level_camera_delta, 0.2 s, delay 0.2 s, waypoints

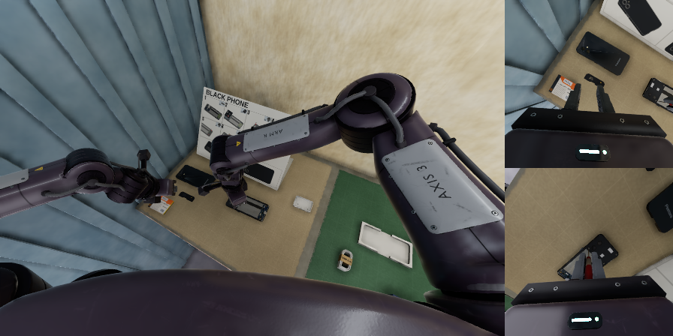R -61 604 284, 0 100 0, -45 0 89, 10. L -286 542 303, 0 89 45, 100 0 0, 30. Base. Head 5 54. Camera 1513, 0 81 59, 100 0 0

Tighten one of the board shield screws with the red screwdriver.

R499502500500445500490 L500500500500499499500 B500500500 E501500
